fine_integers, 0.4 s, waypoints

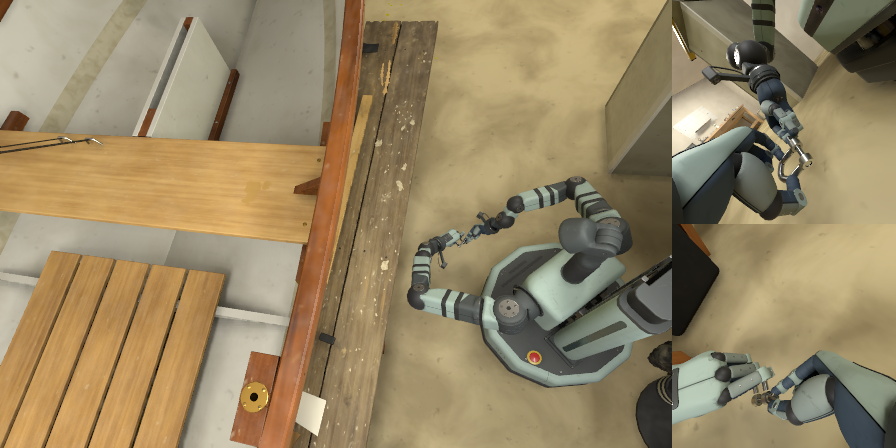R 429 37 129, 1 90 -43, 53 -37 -76, 0, tips 8 28 105, 14 43 105, 6 37 56, -9 35 50. L 456 60 112, 1 -42 -91, 1 91 -42, 13, tips 14 -21 91, 14 -57 92, 6 -37 53, -9 -36 46. Camera 6 592 1917, 43 -8 -90, -55 -81 -19
42877,3680,12936,-19617,-5548,-3575,0,761,2760,10459,1429,4322,10548,561,3693,5609,-850,3465,4967,45584,6006,11239,97,30609,-6697,1350,1406,-2083,9083,1429,-5651,9160,557,-3734,5293,-875,-3593,4648

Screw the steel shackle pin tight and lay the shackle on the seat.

42852,3760,12948,-18581,-9065,-5823,912,1230,2662,10420,1256,5562,10496,561,3679,6207,-850,3365,5467,45701,6042,11191,-44,30629,-6656,0,1523,-3182,8585,1609,-4538,8728,558,-3742,5295,-874,-3600,4732
